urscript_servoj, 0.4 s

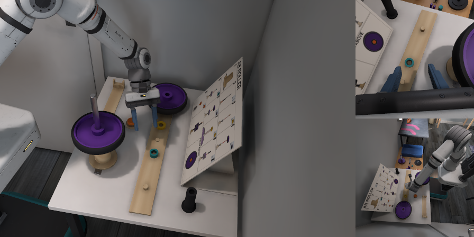R joints -48 43 100 -40 54 -45, 493 309 132, 28 -46 -84, -85 -52 0, 54. Torso joints 479. Camera 729 -376 952, -13 67 -73, 96 26 7
servoj([-0.8383, 0.7553, 1.7477, -0.6933, 0.9439, -0.7789])
rq_move(129)
set_torso([0.479])

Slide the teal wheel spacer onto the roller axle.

servoj([-0.7461, 0.9067, 1.6612, -0.6824, 0.8676, -0.7612])
